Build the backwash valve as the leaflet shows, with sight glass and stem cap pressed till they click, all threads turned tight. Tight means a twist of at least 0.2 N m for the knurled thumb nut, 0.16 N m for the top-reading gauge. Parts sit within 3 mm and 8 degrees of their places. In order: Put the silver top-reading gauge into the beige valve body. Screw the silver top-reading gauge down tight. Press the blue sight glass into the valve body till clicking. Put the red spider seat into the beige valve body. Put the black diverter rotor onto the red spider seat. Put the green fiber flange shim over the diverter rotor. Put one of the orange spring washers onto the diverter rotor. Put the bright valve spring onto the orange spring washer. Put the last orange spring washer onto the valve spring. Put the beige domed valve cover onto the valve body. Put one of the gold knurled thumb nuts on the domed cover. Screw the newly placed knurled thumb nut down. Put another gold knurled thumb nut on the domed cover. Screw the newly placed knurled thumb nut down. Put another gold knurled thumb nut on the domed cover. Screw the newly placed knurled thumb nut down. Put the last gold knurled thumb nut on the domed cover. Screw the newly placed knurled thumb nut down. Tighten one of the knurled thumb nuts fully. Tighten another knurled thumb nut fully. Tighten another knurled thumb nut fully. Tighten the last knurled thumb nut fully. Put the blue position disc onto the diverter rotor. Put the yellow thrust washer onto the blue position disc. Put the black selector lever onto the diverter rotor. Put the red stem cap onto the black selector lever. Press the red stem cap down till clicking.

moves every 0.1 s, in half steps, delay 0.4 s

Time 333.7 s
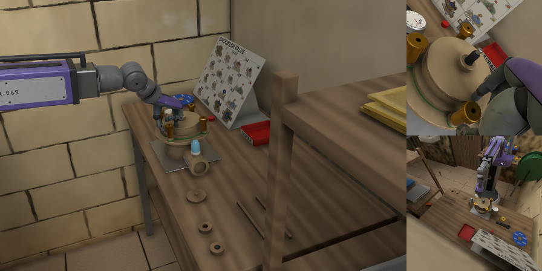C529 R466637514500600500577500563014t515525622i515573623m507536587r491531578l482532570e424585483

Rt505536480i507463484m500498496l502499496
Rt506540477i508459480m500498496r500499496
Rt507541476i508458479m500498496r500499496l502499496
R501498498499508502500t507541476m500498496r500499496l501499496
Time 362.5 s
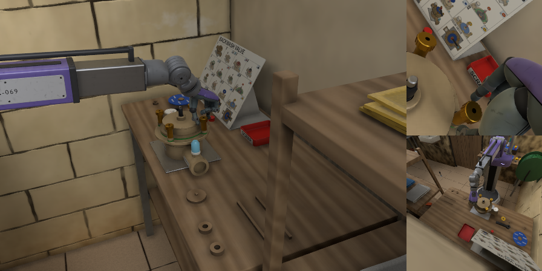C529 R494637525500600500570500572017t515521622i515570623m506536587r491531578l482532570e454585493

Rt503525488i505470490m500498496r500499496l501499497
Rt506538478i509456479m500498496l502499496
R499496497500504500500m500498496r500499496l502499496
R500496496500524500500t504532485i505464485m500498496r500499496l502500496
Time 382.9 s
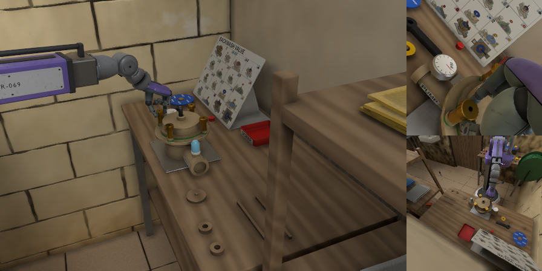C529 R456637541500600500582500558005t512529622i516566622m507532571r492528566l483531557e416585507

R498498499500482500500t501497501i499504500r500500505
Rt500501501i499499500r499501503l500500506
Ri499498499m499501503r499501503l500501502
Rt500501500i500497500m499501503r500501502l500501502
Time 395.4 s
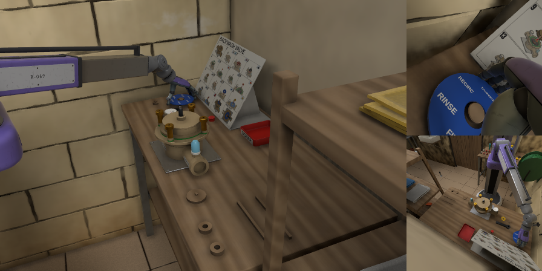C529 R467671644500600500581500559093t515480617i521610615m504610621r487606619l472611592e433615604

Rt500508503i500499500m500497500r500499501l500495504
Rt500513505i500495502m500496501r500498501
Rm500493501r500498501
R501496498t499511503i500494503m500491502r501495502
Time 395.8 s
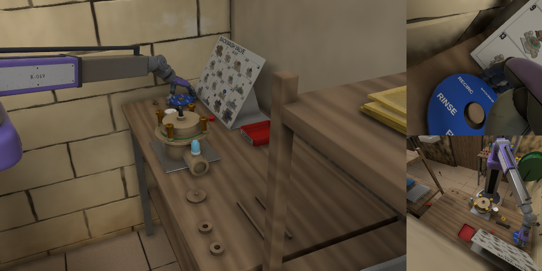C529 R467671644500600500581500559093t515479616i521611614m504608622r487607619l472605596e433615604

R501490498t498510502m500490502l500499501
R501484498
R499478497t496509501
R500472491
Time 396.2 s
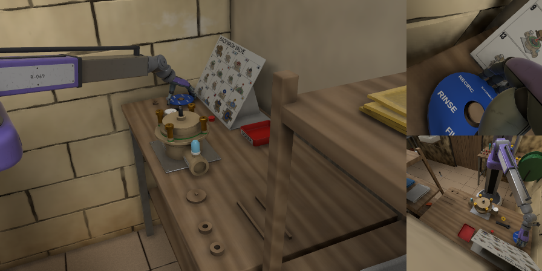C529 R467671644500600500581500559093t517483619i521610615m504609621r487607619l472601599e433615604

R500462480
R503454464
R504450444
R505446423
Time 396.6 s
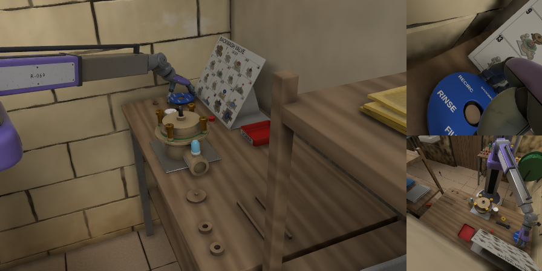C529 R467668644500600500581500559093t517484619i521610615m504609621r487607619l472600599e433612603

R507444404t495508501i500493502r501495502
R507442393
R509440385
R508442383
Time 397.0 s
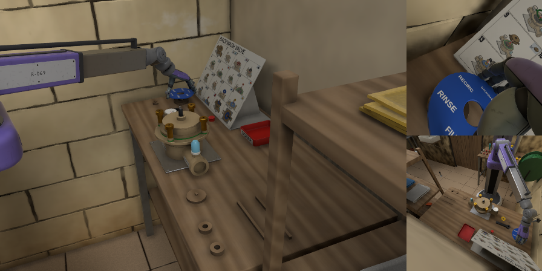C529 R468658633500600500581500559093t517484619i521610615m504609621r487607619l472600599e433603593

R508444383
R510444379
R508446378i500494502m501489502
R508448378
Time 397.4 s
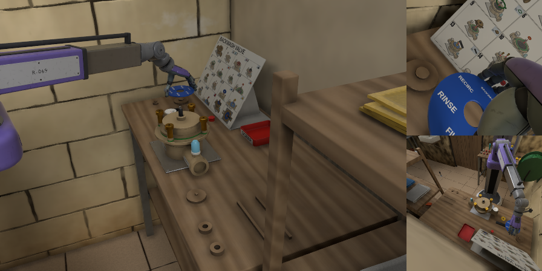C529 R469647611500600501581500559093t516483618i522609615m504609621r487607619l472600599e433593572

R508450378
R510452379
R509452376
R509456376t497507501
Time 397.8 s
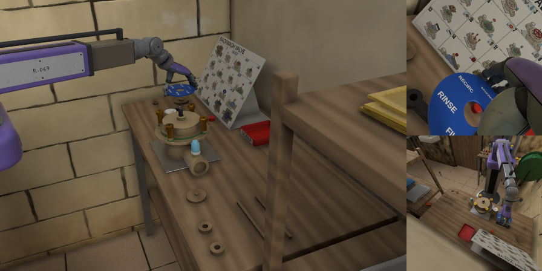C529 R471636587500600501581500559093t515483618i522609615m505609621r487607619l472600599e433584549

R510460379
R509466385
R508474396
R506490415
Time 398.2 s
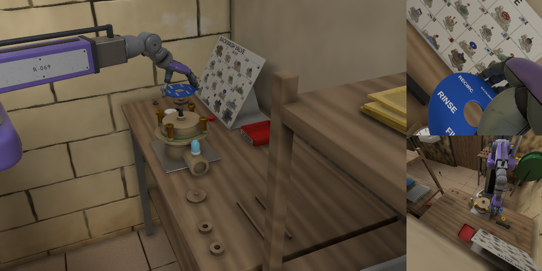C529 R473627562500600501581500559093t515483618i522609615m505609621r487607619l472600599e432576527

R505504432
R502512453
R502516472
R501514487
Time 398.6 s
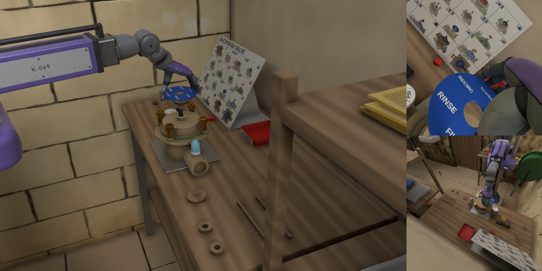C529 R474622541500600501581500559093t515482618i522609615m505608621r487606619l472600599e432572509

R500508496
hold
Rt498508502i499495502m499490502r501496501
hold
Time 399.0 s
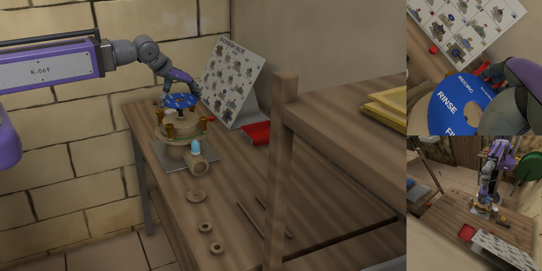C529 R475625534500600500581500559093t515482618i522609615m505608621r487606619l472600599e432574504

hold
hold
R500500500
hold
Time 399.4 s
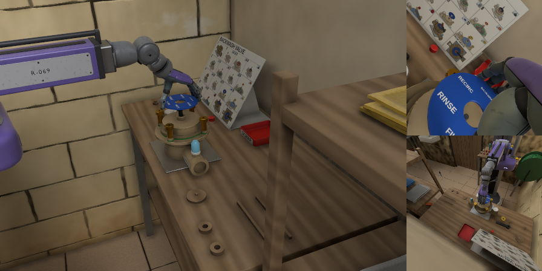C529 R475625534500600500581500559093t516482618i521609615m504608622r487606619l472600599e432575504

hold
hold
R498508499500496496500
R498516499499494493500
R499522497499496493500
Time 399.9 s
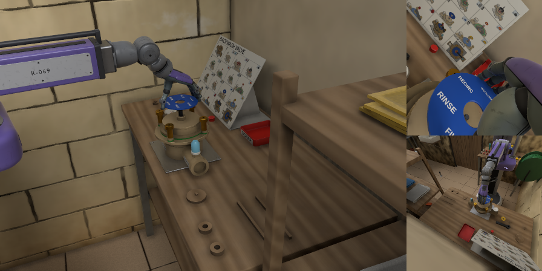C529 R475626534500600500581500559093t516482618i521609615m504608622r487606619l472600599e432575504

R499524497
R499530497
R500536500
R500538500
R500532500
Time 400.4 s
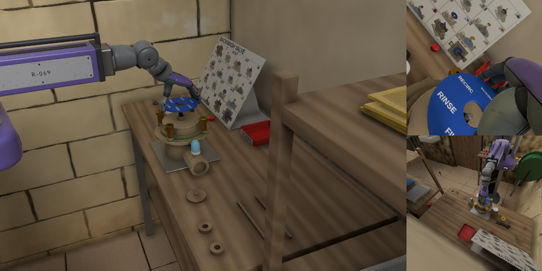C529 R475629534504600499579497561093t516482618i521609615m504608622r487606619l472600599e430579504

R499518497
hold
hold
hold
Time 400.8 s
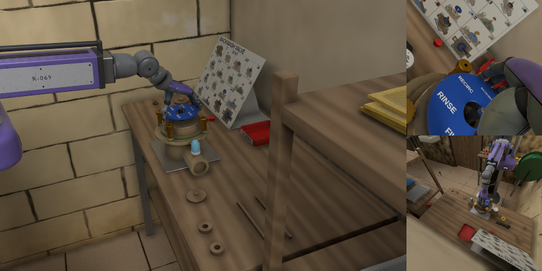C529 R475637535504600499579497561093t516482618i521609615m504608622r487606619l472600599e431585504

Rt498504501i500498501m501495501r500498501
Rt500499500i500499500m500499500r500499500
Ri500501500m500501500r500501500
Rt500499499i500501499m500501499l500501499
Rt498500499i500501499m500501499r500502499
Rt499499499i500501499m500501499l500502499
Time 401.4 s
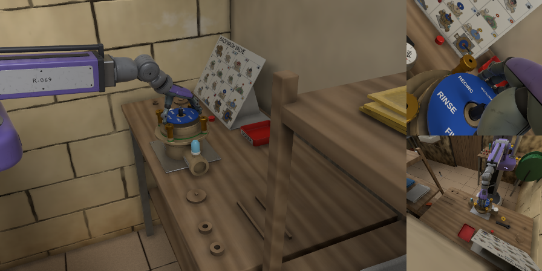C529 R475638534504600499579497561093t516481618i521609615m504609622r487606619l472600599e431585504

Rt499496498i500505497m500505497r500506497l500504497
Rt499493497i500509494m500511493r500514492l500510493
Rt500492494i500512491m500513490r501513491l499513489
Rt500493494i500510492m500510492r501511491l498514487
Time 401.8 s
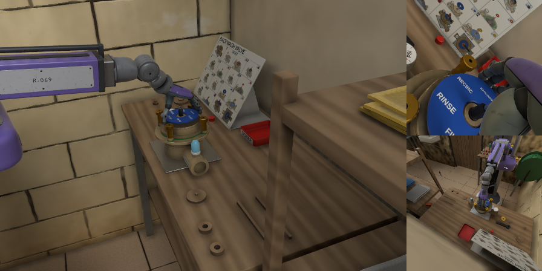C529 R475638534504600499579497561093t515480617i521611614m504610620r487608619l472601598e431585504

Rt500495495i500505496r500506494
Rm500502498r500504496
hold
Rt501500499r500500499
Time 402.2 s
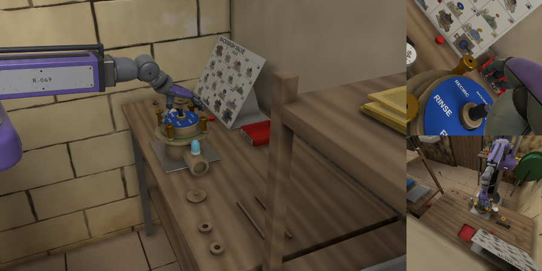C529 R475638534504600499579497561093t513474614i521622606m504623611r488622610l471615588e431585504

R501494498
R499484497
R498480499
hold
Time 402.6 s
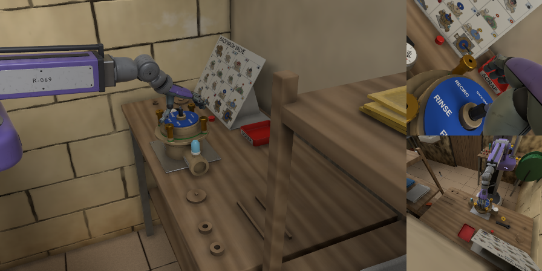C529 R475638534504600499579497561093t515469609i521624605m504625609r487626606l470619583e431585504

hold
hold
Rt500501501i500499502
R501498498t501504505i501494505m501497502r500493504l500499502
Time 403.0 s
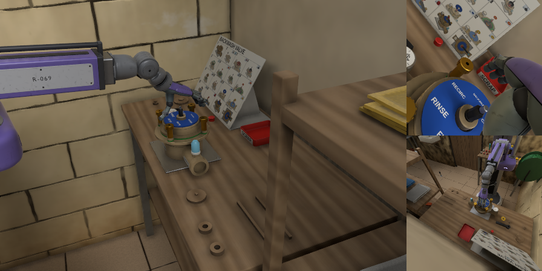C529 R475635535504600499579497561093t515469609i521624605m504625609r487625606l470619583e430583504

Rt503510510i502488510m501491507r499462511l501483514
Rt502516511i502484511m502484511r501425497l504448519
Rt500516508i502486509m502484511r503419473l510424499
Rt500510504i501490505m501488507r504446467l510433476
Rr503477472l508464471
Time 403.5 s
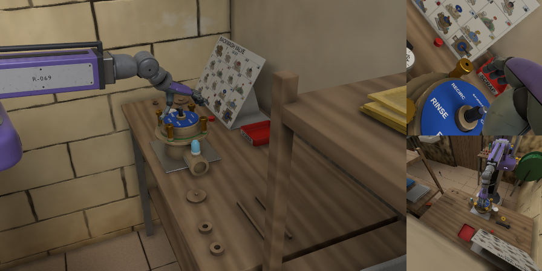C529 R475635535504600499579497561093t516474614i522619610m504622612r487614611l470616587e431583504

Rt501502500m500498501l504489484
Rt498501499r501497494
R498492499t498504499i500497501m500496500r500499497l502498495
R499478502t498507500i500494502m500492500
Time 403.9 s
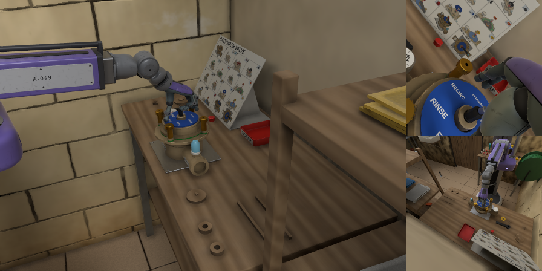C529 R475635535504600499579497561093t517489623i524604619m506605623r490534585l480536579e431583504

R496464518500496500500t499510500i500491503m500489500
R492452545500488500500t500511500i500491502m500489500
R487462576499482502500t500511500i500490502m500489500
R483484600501476503500t500511500i500490501m500489500
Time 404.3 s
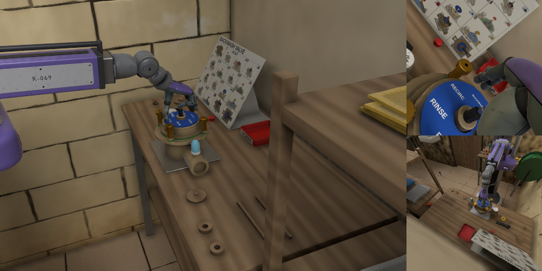C529 R475634535504600499579497561093t515493622i524601620m506602623r491532579l481533572e431582504

R477508613501474503500t500510500i500490501m500495500
R473522615501472503500m500495500
R467534610501470503500t500498500i500497500m500498500r500499499
R463542604503470503500t500507499i499494500m500492499r500499496l501499498
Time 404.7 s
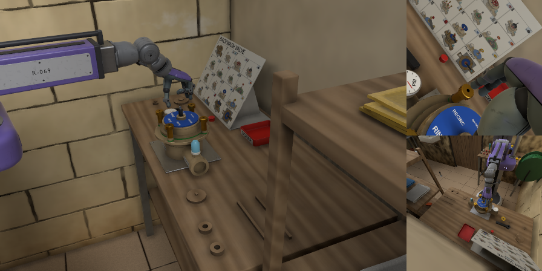C529 R473627549503600499572498569067t515506622i524589623m506588623r491532579l481533571e432576514

R458552600503472503500t500497500i500499500m500498500r500500499l501500500
R455564594501474503500t500501500i500501500
R458572577502478501500t500499500r500500501
R467578557502482501500
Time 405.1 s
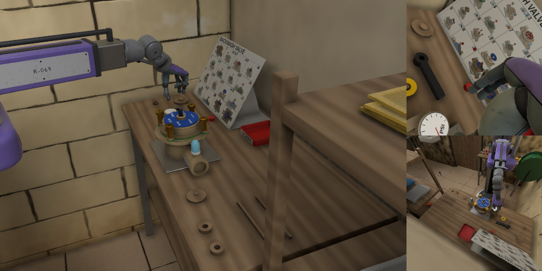C529 R466633571501600499557500582056t515511622i524581623m506582623r491531578l481532570e433581531

R480572535502488501500
R490556517
R496532505502498501500
R499512497
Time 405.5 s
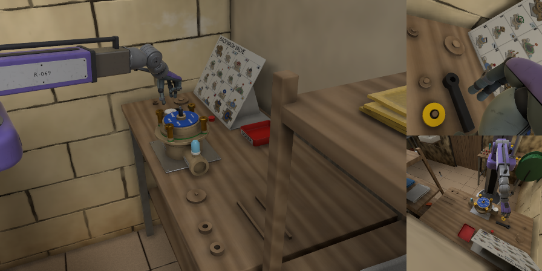C529 R458648588500600499543500590054t515513622i524582623m506582623r491531578l482532570e431593545

hold
hold
hold
R499510497
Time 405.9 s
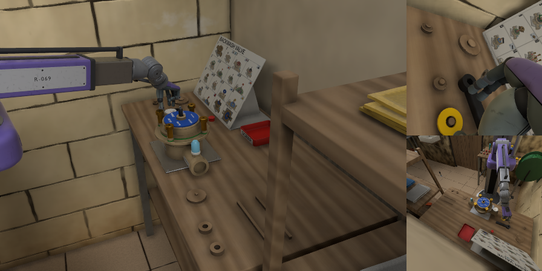C529 R457656591500600500540500592054t515513622i524582623m506582623r491531578l482532570e431600547

R501526498
R501546498
R501556498
R499552497
R501536498
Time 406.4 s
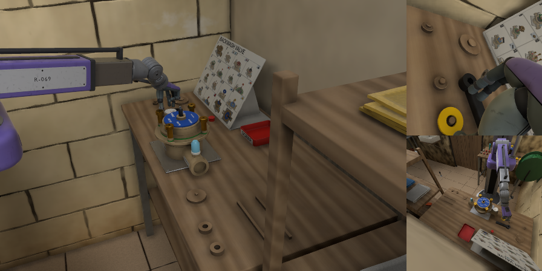C529 R457657590500600500540500592054t515513622i524582623m506582623r491531578l482532570e431602547

R499518497
hold
hold
hold
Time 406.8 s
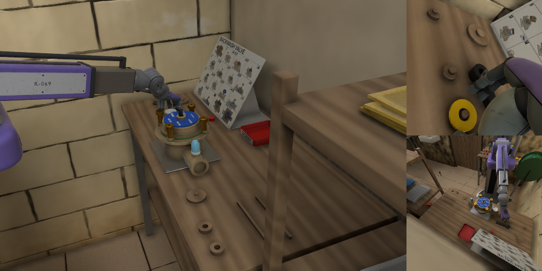C529 R457668591500600500540500592054t515513622i524582623m506582623r491531578l482532570e432611547

hold
Rt500501500i500499500m500498500
Rt500505500i500495500m500495500
hold
Ri500496500m500495500
Ri500495500m500495500
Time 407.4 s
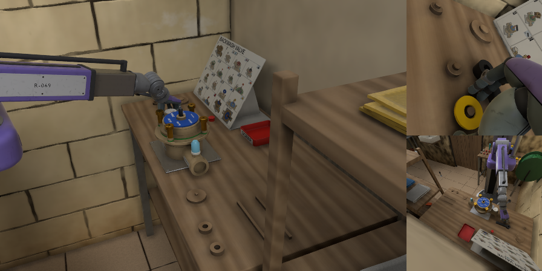C529 R457669590500600500540500592054t515513622i524582623m506581623r491531578l482532570e432612547

Ri500495500m500495500
Rt500501500i500494500m500495500
Rt499502500i500494500m500495500
Rt500498500i500494500m501500500
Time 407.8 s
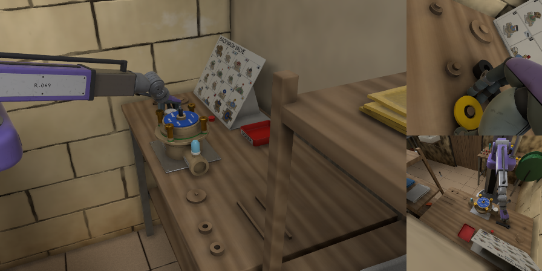C529 R457669590500600500540500592043t515518622i524577623m506575623r491531578l482532570e432612547

Rt500505499i500498499m500499499
Rt501511498i499496499m500496498r500499496l501500498
Rt501513497m500494498l502499496
R501496498t501511498i499495499m500495499r500499496
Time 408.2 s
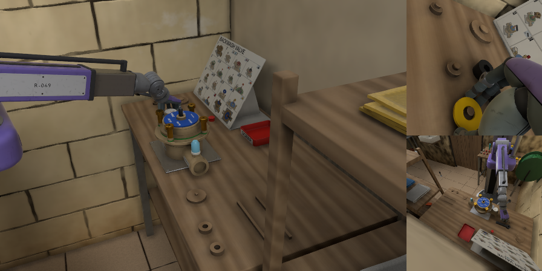C529 R457669591500600500540500592039t515517622i524571623m506571623r491531578l482532570e432612547

R501482498t501511498i499494499m500494499r500499496l502499496
R501462498r500499496l501499496
R502428490500502500500t501511498r500499496l501499496
R505402480500504500500t501512498i499493499r500499496l501500496
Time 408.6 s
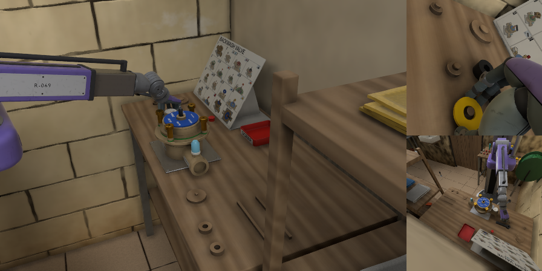C529 R457669591500600500540500592037t515519622i524572623m506571623r491530575l483531567e432612547

R511388461500508500500r500499496l501500496
R516388441500512500500t501514497m500493498r500499496
R524396419500516500500t501515497i499492499m500492498r500499496l500500497
R529410403500518500500r500500496
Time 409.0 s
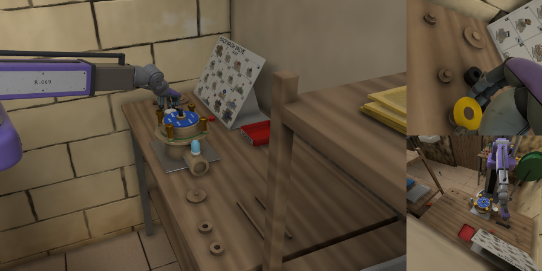C529 R458657589500600500542500591037t515519622i524571623m506571623r492529571l483530562e431601545

R535426391500522500500r500500496
R538438385499524502500
R539446382499524502500
R539450382498524499500
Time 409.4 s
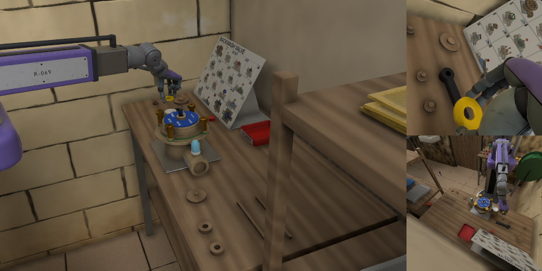C529 R462636575500600500551500586037t515519622i524571623m506570623r492528567l483530558e432583533

R536454384498522499500
R533458394498520499500
R525468421498516499500
R515478448498510499500
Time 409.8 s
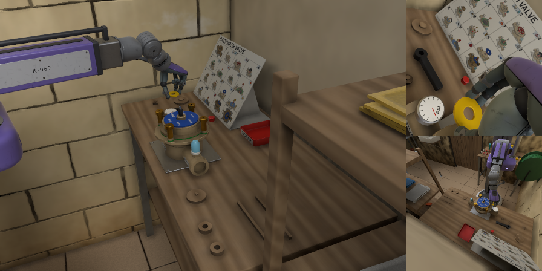C529 R470624551500600501564500577037t515519622i524571623m506570623r492528565l483530557e433574515

R507490475
R504496491500502500500
hold
hold
